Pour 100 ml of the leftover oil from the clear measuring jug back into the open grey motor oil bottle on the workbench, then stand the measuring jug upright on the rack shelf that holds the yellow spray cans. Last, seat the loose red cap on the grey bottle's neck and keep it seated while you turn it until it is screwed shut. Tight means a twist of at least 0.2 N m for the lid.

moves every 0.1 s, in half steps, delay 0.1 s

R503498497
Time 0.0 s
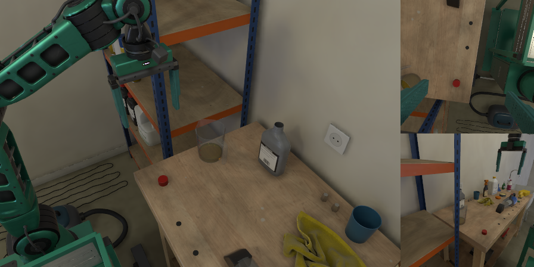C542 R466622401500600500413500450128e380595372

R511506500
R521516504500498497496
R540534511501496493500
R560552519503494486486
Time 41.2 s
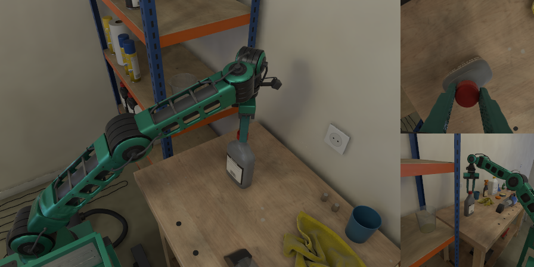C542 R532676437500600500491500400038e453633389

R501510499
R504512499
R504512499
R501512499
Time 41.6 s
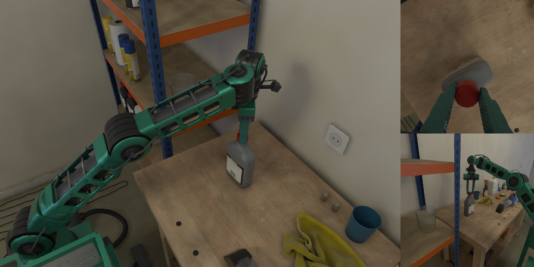C542 R532678437500600500491500400038e452632389

R501516499
R503522500
R504528501500518500500
R504534501500550500500
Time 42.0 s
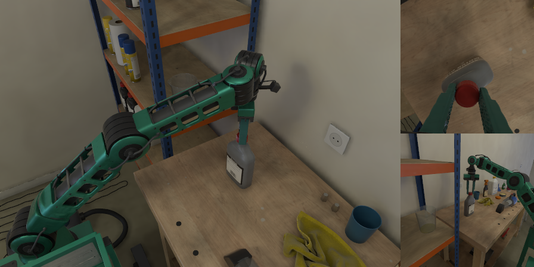C542 R532678437501600500486501401038e451631389

R504540501500572503500
R506544503500580503500
R506546503499580501500
R504546501499582501500
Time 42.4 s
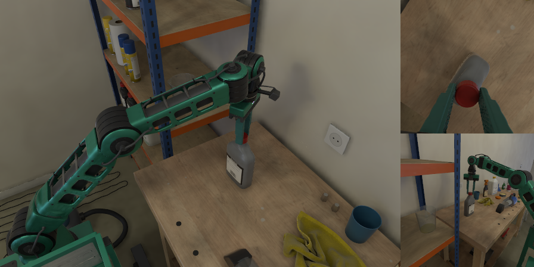C542 R532678437501600501436501423038e446627390

R506546503500582503500
R506548503500580503500
R506548503499582501500
R504548501499582501500
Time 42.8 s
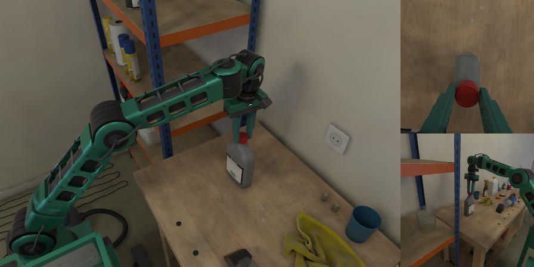C542 R532678437501600501406501465038e444625392

R504550501500582503500
R504548501500582503500
R504548501500580503500
R504550501500582503500
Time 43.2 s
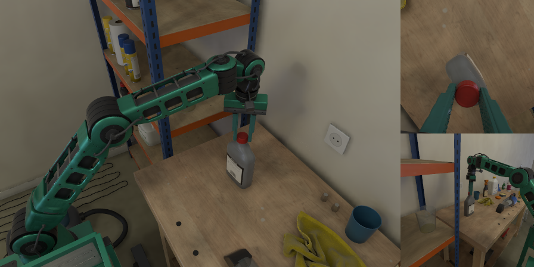C542 R532678437501600501405501531039e441623395

R504550501500582503500
R504550501500582503500
R504550501500582503500
R504550501500582503500
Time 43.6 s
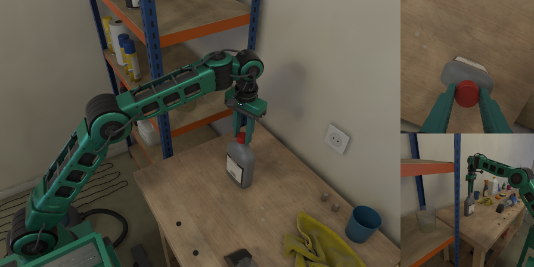C542 R532678437502600501439500579039e440624399

R506550500500582503500
R506550500500582503500
R504550499501582504500
R504548499501584504500
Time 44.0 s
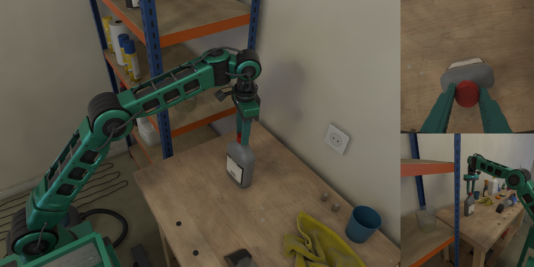C542 R532678437502600500494500600039e440626402

R506548500501582504500
R506548500500582506500
R506548500501582504500
R506548500501584504500
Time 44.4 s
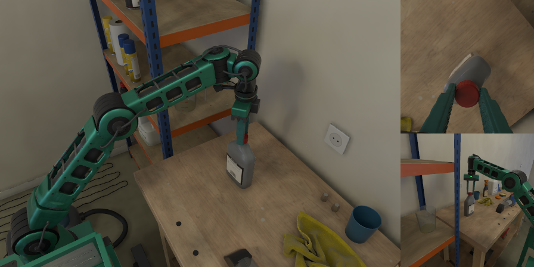C542 R532678437502600500545499589039e442628406

R506548500501582504500
R506548500501582504500
R506548500501582504500
R508548500501578504500
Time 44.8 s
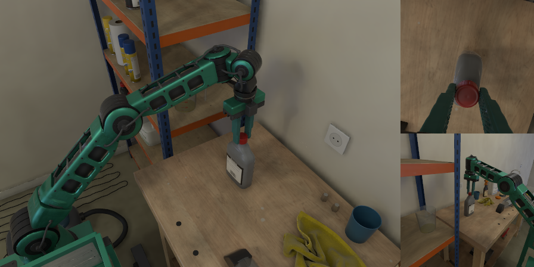C542 R532679437502600500591498542038e444634412

R507548501501568504500
R508546500501560504500
R507546501501548504500
R509546503501538504500
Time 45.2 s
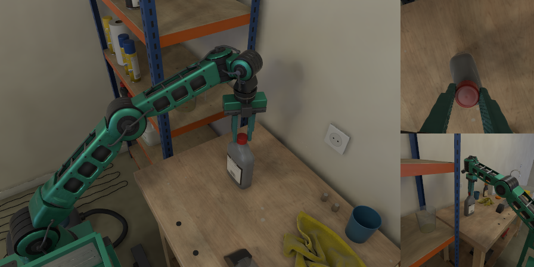C542 R532679436502600499600498500039e447638415

R506546506503528503500
R507546507503522503500
R506546508503514503500
hold
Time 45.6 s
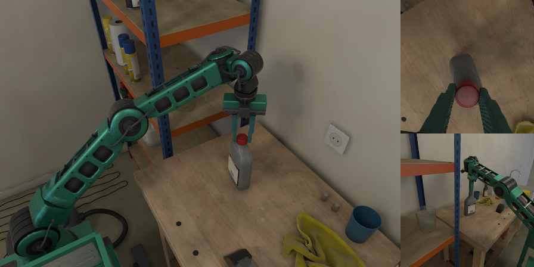C542 R532679436502600499599498486038e447639415

hold
R504506504
R506510508503500503532e490494507
R507510507e489492509
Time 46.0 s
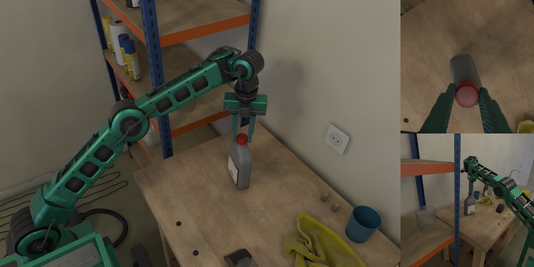C542 R532679436501600499599499484038e447639415

hold
hold
hold
hold
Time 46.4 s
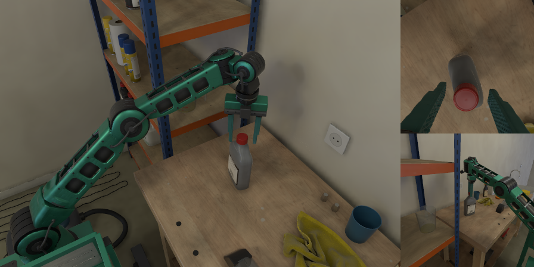C542 R533680437500600500599500484070e447638414

hold
R501492499
R501484499500498500500e482486510
R501474499501486496500e467466499
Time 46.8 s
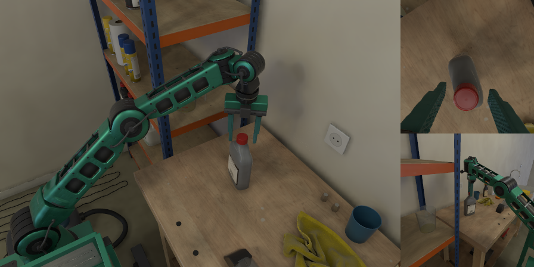C542 R532679437500600500599500485070e447638414

R500468497500470492500e452446492
R499466499498454484500
R500470500496444482497
R499470499494440480500
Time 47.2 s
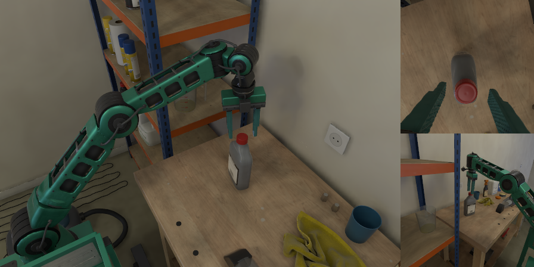C542 R532673437508600500599492510070e441629410

R499476499491442480500
R497482497491444480500
R499490499488442480500
R499494496486442480500
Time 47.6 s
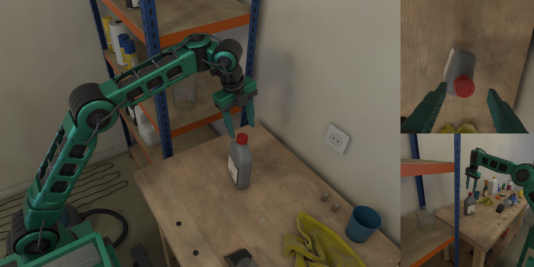C542 R531669437524597500580480556067e428615399

R497498500483444480500
R497502497481444482500
R497504500480444480497
R499506496479446482500
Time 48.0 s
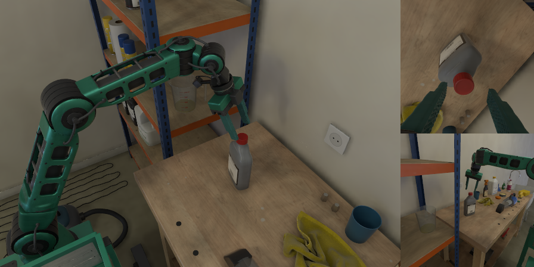C542 R531669437536593500551480584067e420609392

R497506497477446481500
R500508497476448482500
R499506499476454482500
R499508499480466486500
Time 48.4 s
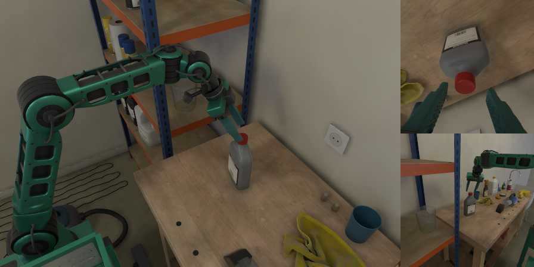C542 R530671437550587501509494599064e408603387

R497504497489478492500
R503502497494490497500
hold
hold
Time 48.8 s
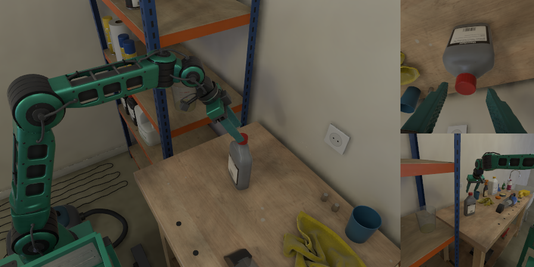C542 R530671437553585501498500600064e406602387

hold
R506506494500502500495
R511514491
R517522491501500501494
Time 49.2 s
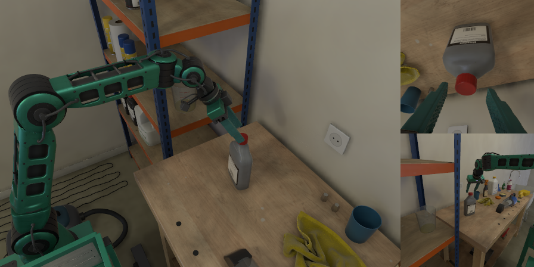C542 R531673436553585500499500600059e406602387

R518522493501500501495
R514520497
R510514498
R506508497
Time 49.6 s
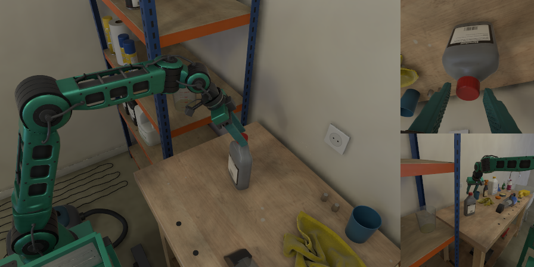C542 R533677436553585501499500600054e409603387

hold
hold
R501498499500500500494
hold
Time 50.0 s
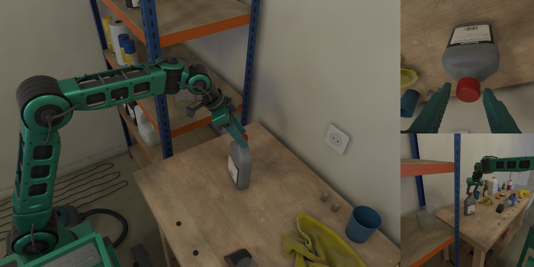C542 R534677436553585501499500600054e409603388

hold
R503500497
R503500497501500499494
hold
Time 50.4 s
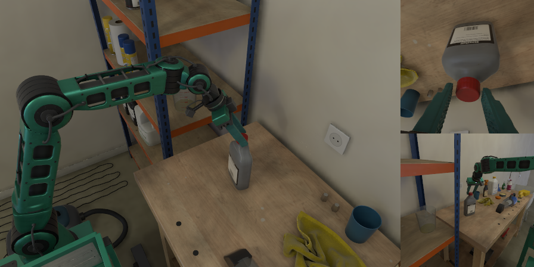C542 R534677436553585501499500600042e409603387

R501498499500500500494
hold
R500500497500500500494
hold
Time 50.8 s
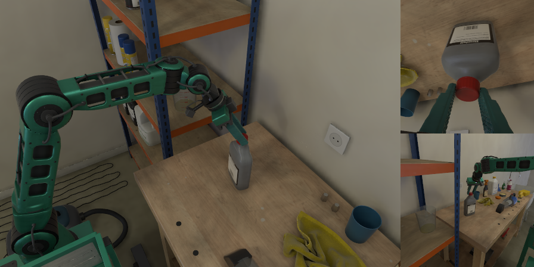C542 R534677436553585501499500600039e409603387

hold
hold
hold
hold
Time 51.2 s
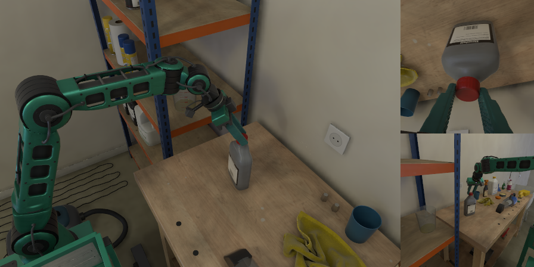C542 R534677436553585501499500600039e409603387

hold
hold
R503498497
R503494497
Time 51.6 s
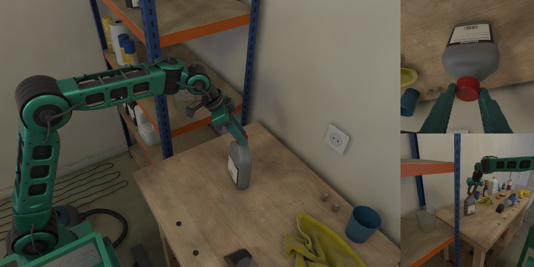C542 R534677436553585501499500600039e409603387

R506486500
R513480504500498500500
R527480510500494500500
R540482514500490500500
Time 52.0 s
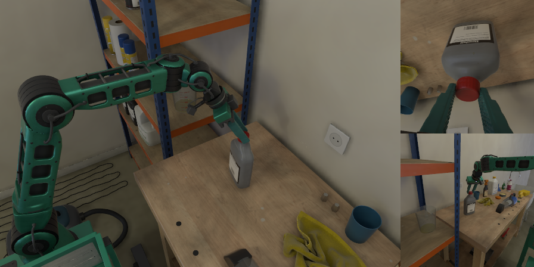C542 R535675437553585501498500600039e410603388

R553486520501486499500
R560492525501484499500
R567496526501482499500
R565498527501480499500
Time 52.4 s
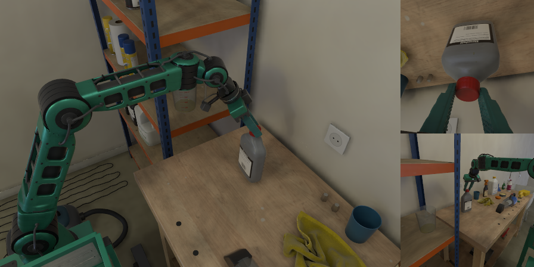C542 R547673442552585507488500599039e419608391

R565498527501480499500
R565500527500480500500
R558504523501484499500
R548508519501488499500
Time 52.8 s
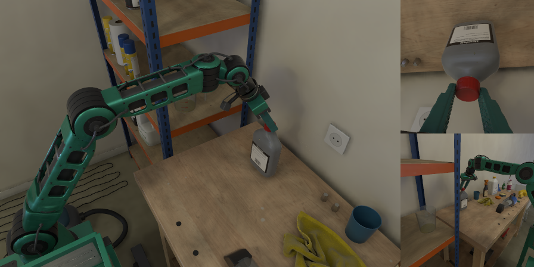C542 R560673448551585514474500596039e432616394

R536510515501492499500
R527514510500494500500
R514510503
R508510500
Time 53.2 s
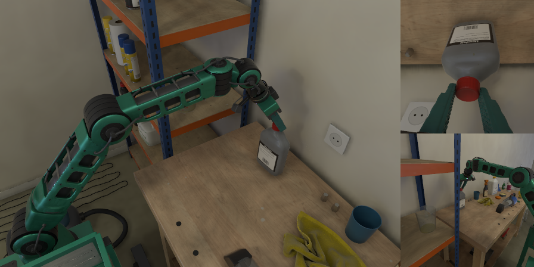C542 R567676451550585517468500595039e441623396

R501506499
R501504499
R501500499
hold
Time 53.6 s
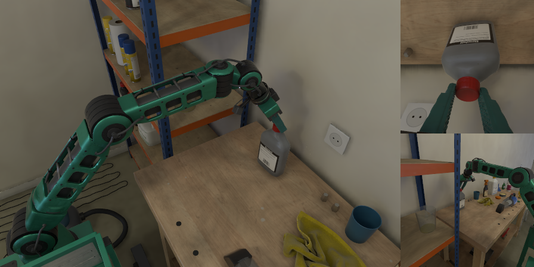C542 R567677451550585517468500595039e441623396

hold
R503502497500500500532
hold
hold
